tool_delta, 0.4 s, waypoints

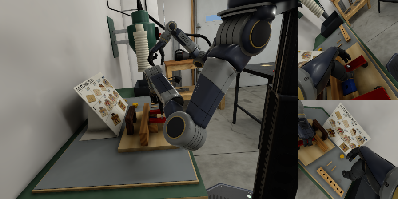R 40 121 1011, 0 100 -1, -96 0 -28, 42, tips 15 18 124, 23 75 125, 6 75 125, -10 40 66, -22 39 60. L 33 326 754, 3 100 0, -5 0 -100, 38, tips 15 -18 124, 24 -72 125, 6 -72 125, -10 -42 58, -22 -41 53. Base. Camera 417, -4 33 94, 99 11 0

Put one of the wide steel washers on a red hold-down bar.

R500500500500500500501t500500500m500500500r500500500l500500500 L500500498500500500501t501498500i500499500m500499500r500502508l501502506 B500500500
